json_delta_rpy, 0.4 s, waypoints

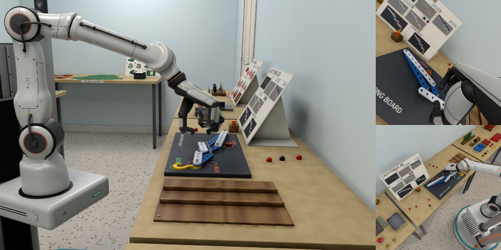R 520 251 64, 3 -3 -100, 88 47 1, 22, tips 23 35 155, 24 95 156, 9 62 105, -14 57 93, -30 56 84. Base. Camera 937 -797 372, -40 89 -24, 91 41 1

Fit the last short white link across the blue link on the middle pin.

{"arm": {"position": {"x": 0.6, "y": 0.6, "z": -19.5}, "rotation": {"roll": 0.0, "pitch": -0.1, "yaw": 0.0}, "grip": 0.13, "thumb": {"thumb_x": 0.9, "thumb_y": 3.1, "thumb_z": 0.5}, "index": {"index_x": -0.1, "index_y": -0.4, "index_z": -0.3}, "middle": {"middle_x": -0.3, "middle_y": -0.4, "middle_z": 0.3}, "ring": {"ring_x": 0.0, "ring_y": 0.1, "ring_z": 0.0}, "little": {"little_x": 0.3, "little_y": 0.0, "little_z": -0.1}}, "base": {"forward": 0.1, "left": 0.0, "turn_left": 0.0}}
